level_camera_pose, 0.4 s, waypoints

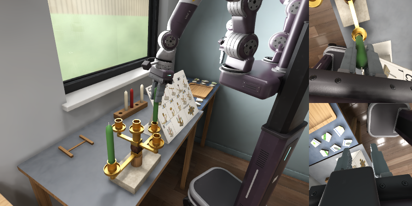R 476 261 1174, 1 100 0, 71 0 -71, 40. L 21 303 662, -14 99 -9, -56 0 83, 20. Base. Camera 582, 2 44 90, 100 -5 0
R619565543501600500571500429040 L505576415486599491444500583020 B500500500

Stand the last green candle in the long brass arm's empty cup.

R619565543500600500570500429040 L505581415486598491444500583000 B500499500
